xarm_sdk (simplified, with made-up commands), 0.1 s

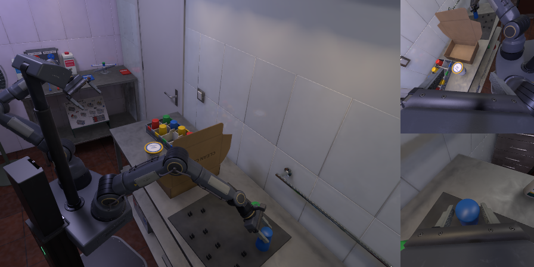R 404 -812 998, 18 -72 -67, -97 -25 0, 64. L 256 174 1370, 32 -68 -66, -92 -5 -40, 110. Base. Camera -342 -935 1982, 68 47 -57, 60 -80 6
right.set_servo_cartesian([404.3, -812.0, 998.0, 179.8, -48.0, -75.6])
right.set_gripper_position(491)
left.set_servo_cartesian([256.5, 173.7, 1370.1, -148.9, -39.9, -108.2])
left.set_gripper_position(850)
base.move(0.0, 0.0, 0.0)

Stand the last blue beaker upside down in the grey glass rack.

right.set_servo_cartesian([404.1, -812.0, 997.8, 179.9, -48.0, -75.7])
right.set_gripper_position(468)
left.set_servo_cartesian([256.4, 173.7, 1370.2, -148.8, -39.9, -108.2])
